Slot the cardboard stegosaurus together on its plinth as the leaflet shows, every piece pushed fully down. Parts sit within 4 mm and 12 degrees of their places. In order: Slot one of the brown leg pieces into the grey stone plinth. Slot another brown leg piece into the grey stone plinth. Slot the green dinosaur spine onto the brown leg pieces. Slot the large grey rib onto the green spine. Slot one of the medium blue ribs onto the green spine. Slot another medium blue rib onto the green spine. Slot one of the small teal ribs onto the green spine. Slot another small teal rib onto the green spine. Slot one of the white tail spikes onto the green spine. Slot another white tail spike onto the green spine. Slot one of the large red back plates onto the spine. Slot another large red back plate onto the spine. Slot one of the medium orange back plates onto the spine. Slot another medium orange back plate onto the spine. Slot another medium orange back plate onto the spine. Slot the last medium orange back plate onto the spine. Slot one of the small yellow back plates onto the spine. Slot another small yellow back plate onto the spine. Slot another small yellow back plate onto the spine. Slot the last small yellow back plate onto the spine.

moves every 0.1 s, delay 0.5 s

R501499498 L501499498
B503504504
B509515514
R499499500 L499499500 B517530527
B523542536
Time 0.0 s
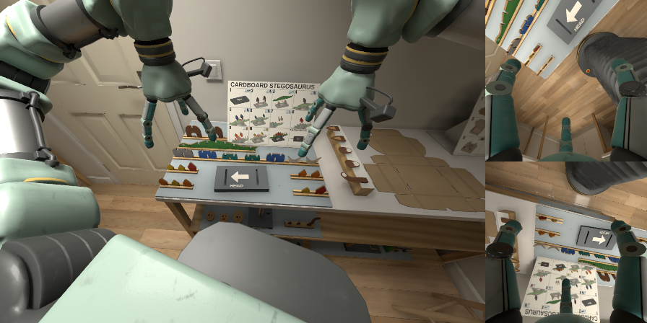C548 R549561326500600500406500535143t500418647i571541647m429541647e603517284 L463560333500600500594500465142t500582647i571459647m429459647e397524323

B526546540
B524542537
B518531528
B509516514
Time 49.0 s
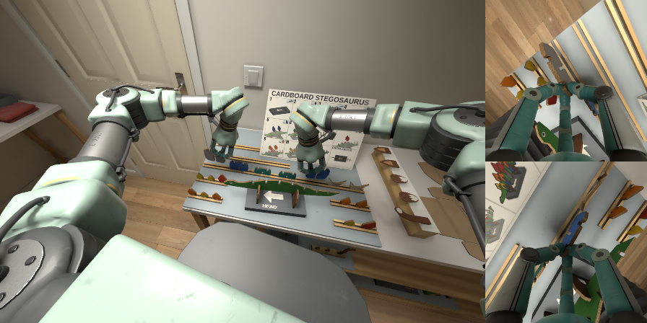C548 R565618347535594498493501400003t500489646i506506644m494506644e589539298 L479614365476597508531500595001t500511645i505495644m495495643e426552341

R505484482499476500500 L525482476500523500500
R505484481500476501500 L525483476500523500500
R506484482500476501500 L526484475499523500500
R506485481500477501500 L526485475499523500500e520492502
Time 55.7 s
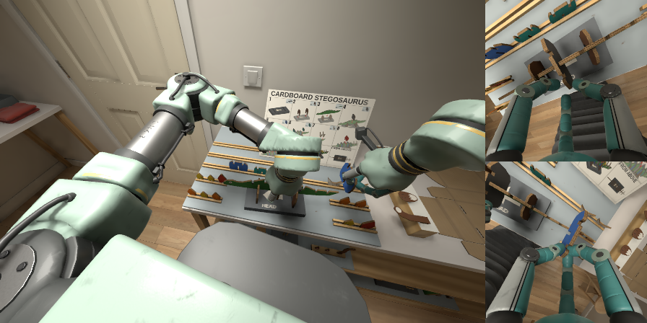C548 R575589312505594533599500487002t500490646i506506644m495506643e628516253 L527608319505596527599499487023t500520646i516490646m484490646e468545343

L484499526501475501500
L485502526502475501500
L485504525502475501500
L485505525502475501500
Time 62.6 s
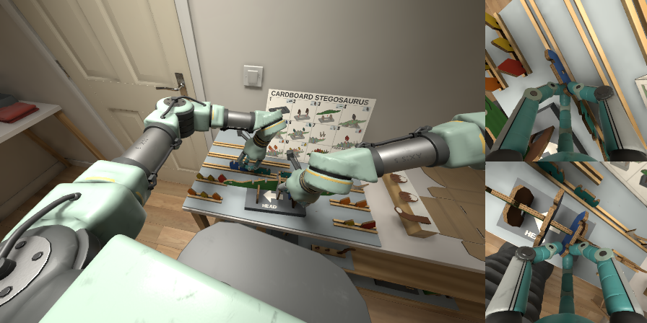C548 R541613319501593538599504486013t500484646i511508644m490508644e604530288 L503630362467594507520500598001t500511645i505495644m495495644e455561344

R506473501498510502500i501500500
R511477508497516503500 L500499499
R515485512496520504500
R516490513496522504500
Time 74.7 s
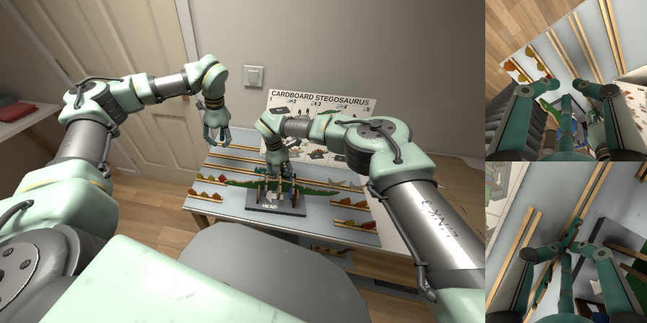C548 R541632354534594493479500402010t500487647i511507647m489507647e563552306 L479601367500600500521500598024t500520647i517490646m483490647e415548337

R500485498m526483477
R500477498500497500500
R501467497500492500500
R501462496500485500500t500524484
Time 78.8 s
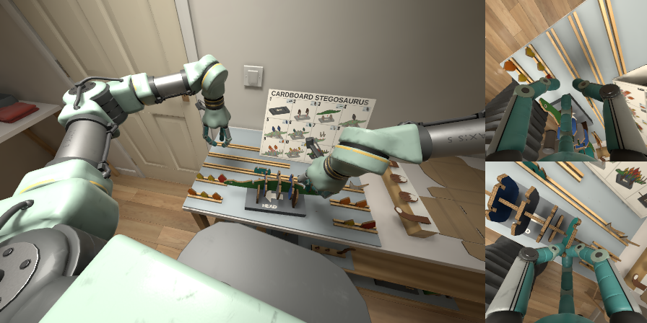C548 R553602320504594534599501486001t500489645i504505643m494506644e611520278 L478601367500600500521500598024t500520647i517490646m483490647e414548337

R500507498
R500509498
R500511499
R501512499
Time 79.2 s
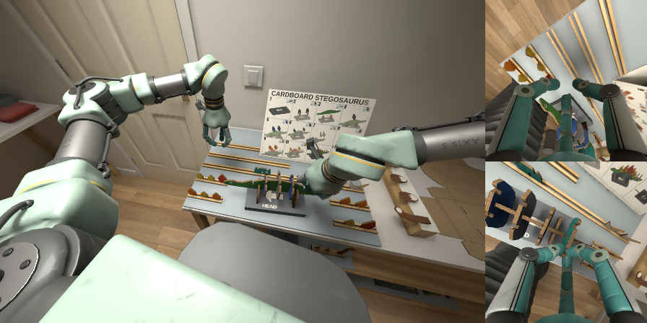C548 R553604320506593537598501481001t500489645i504505643m494506644e611521279 L478601367500600500521500598024t500520647i517490646m483490647e415548337

R501513499
R501512498
R500512498
R500512499
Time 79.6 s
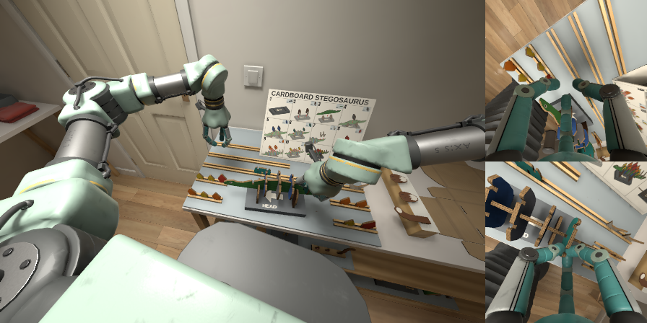C548 R553606320506593537598501481001t500489645i504505643m494506644e610523280 L478601367500600500521500598024t500520647i517490646m483490647e414548337

R500512499
R500508499
hold
hold
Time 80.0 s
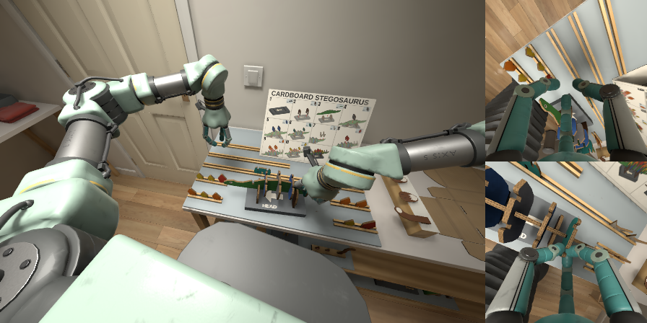C548 R553611320506593537598501481001t500489645i504505643m494506644e610526282 L478601367500600500521500598024t500520647i517490646m483490647e414548337

hold
hold
hold
hold
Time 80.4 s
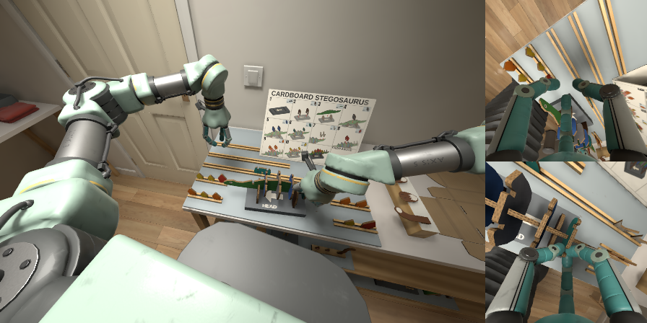C548 R553615320506593537598501481001t500489645i504505643m494506644e610530283 L478601367500600500521500598024t500520647i517490646m483490647e414548337

R500500499
hold
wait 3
R500499499t500509495i491494494m510493494
R500498499t500499500i499500500m501500500
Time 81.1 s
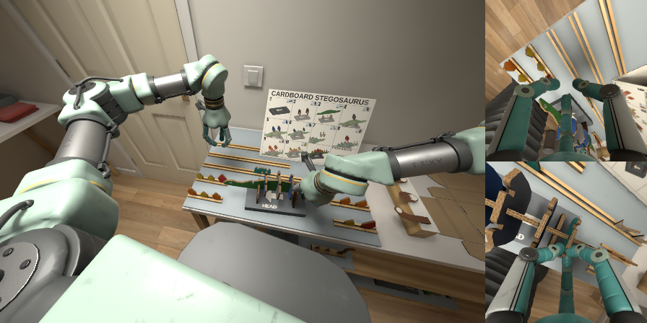C548 R553615320506593537598501481001t500489645i504505643m494506644e610530283 L478601367500600500521500598024t500520647i517490646m483490647e414548337

Rt500498500i501501500m499501500
Rt500498500i502501500m498501500
Rt500497499i503501499m497501499
Rt500495500i506503500m495502500
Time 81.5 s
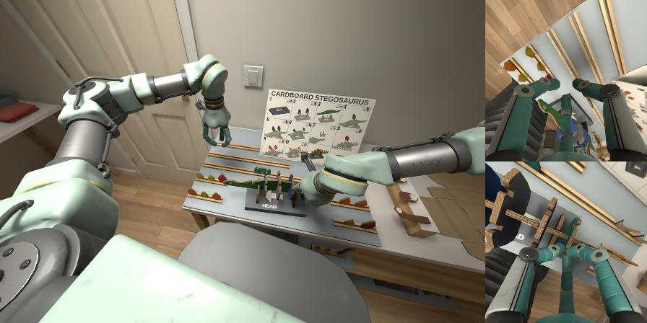C548 R552616320506593537598501481001t500489645i504505643m494506644e610530283 L478601367500600500521500598024t500520647i517490646m483490647e414548337

Rt500494501i508503502m493502502
R501498498t500496501i508503503m493502502
R501495494
R502490491i504501501m497501501
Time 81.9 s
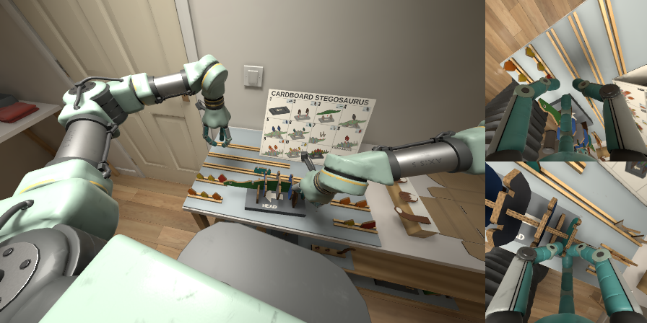C548 R552615320506593537598501481007t500486646i507506644m492507644e610530283 L478601367500600500521500598024t500520647i517490646m483490647e414548337

R502482491500501500500
R505476495500502500500
R514476501499505500500
R524481507499509499500
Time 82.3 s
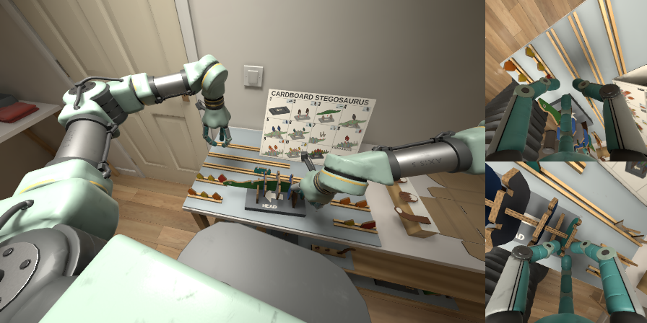C548 R552615320506593537598501481020t500480646i514509645m485509646e610530283 L478601367500600500521500598024t500520647i517490646m483490647e414548337

R532489512498515498500
R535495514497519497500
R535499514497522496500
R534502514497523496500
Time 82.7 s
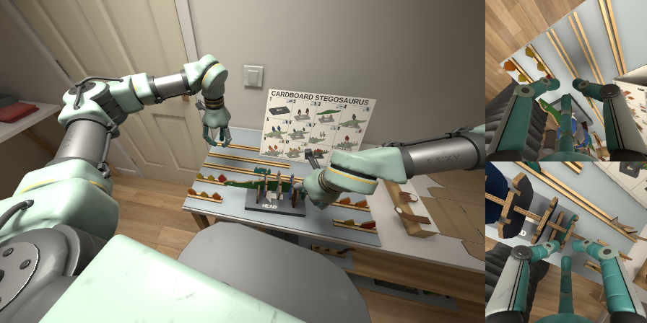C548 R553610318507593537598501480024t500480646i517510646m483510646e611526281 L478601367500600500521500598024t500520647i517490646m483490647e414548337

R534503514497523496500
R533505514497523496500 L501499498
R534505513497522496500 L508501497
R533506513497522496500 L516505495
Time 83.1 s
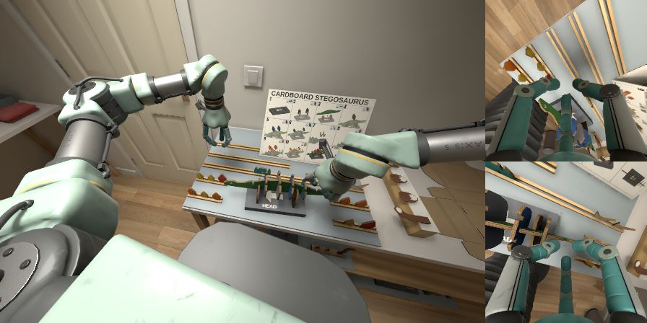C548 R564606322514593533593498464024t500480646i517510646m483510646e614523277 L478601367500600500521500598024t500520647i517490646m483490647e414548337

R534506514497522496500 L530510493
R534506514497523496500 L541515490
R534506514497523496500 L551519488
R534507513498523496500 L555521487500500501500
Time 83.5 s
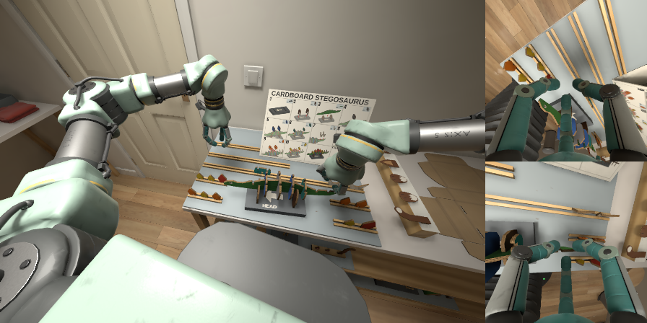C548 R576608327526594523580493440024t500480646i517510646m483510646e614524277 L479601367500600500521500598024t500520647i517490646m483490647e414548337

R534507513498522496500 L557522487501500504500
R534507514498521496500 L557522486502499508500
R535508514497519497500 L555522487503500513500
R535509514498515497500 L553523487504500518500
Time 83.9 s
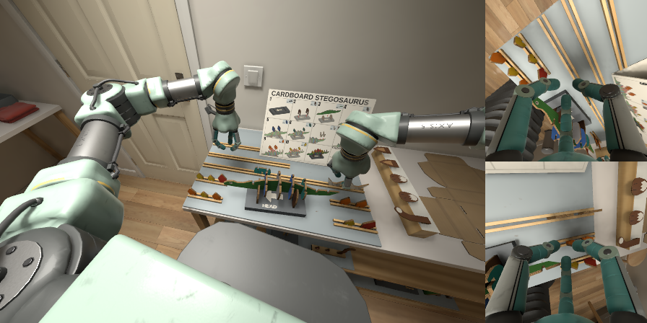C548 R587610331535593512561487422024t500480646i517510646m483510646e613526279 L489605365500600500521500598024t500520647i517490646m483490647e421550340

R530507511499510498500 L550525488505500520500
R523505508 L547527489505500520500
R513502504 L535530491504500515500
L521532494502500509500
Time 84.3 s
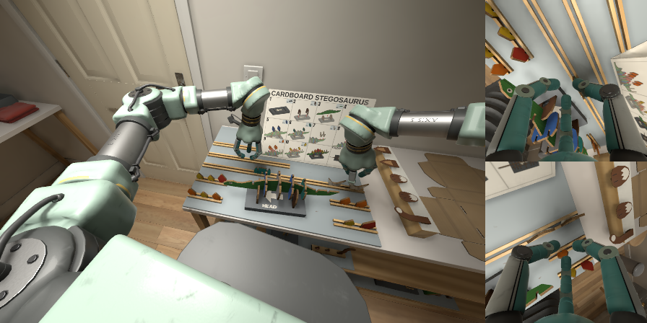C548 R599613336540591499538482409024t500480646i517510646m483510646e610529282 L507613361494600501520500598024t500520647i517490646m483490647e439554344

R500499499500500500500 L508529496e523524492
L501522498501500501500e510520495
L499513499e505513497
Le503507498
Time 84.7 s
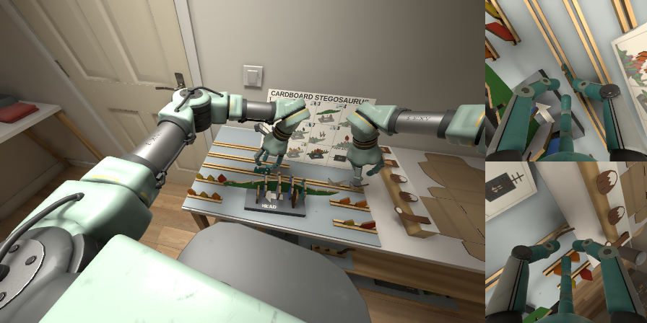C548 R608616340542591492527479406024t500480646i517510646m483510646e608533284 L523622357472596505520501598024t500520647i517490646m483490647e467554343

hold
hold
hold
hold
